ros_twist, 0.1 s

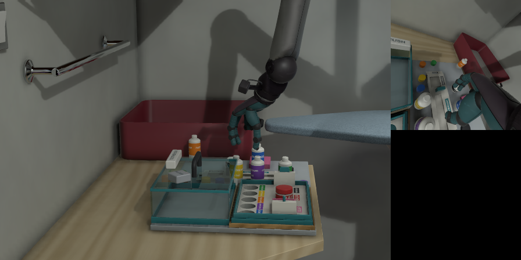R 544 -1 115, -1 0 -100, 91 -41 -1, 60, tips 15 9 124, 24 84 126, 6 84 125, -10 40 66, -21 39 60. Base. Camera -86 1557 541, 44 -87 -23, -90 -44 -2

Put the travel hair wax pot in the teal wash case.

twist: {linear: {x: 0.140, y: -0.145, z: -0.092}, angular: {x: 0.00, y: 0.00, z: 0.46}}
gripper: {position: 0.060}
thumb: {thumb_x: 0.000, thumb_y: 0.000, thumb_z: 0.000}
index: {index_x: 0.000, index_y: 0.000, index_z: 0.000}
middle: {middle_x: 0.000, middle_y: 0.000, middle_z: 0.000}
ring: {ring_x: 0.000, ring_y: 0.000, ring_z: 0.000}
little: {little_x: 0.000, little_y: 0.000, little_z: 0.000}
cmd_vel: {linear: {x: 0.000, y: 0.000}, angular: {z: 0.00}}
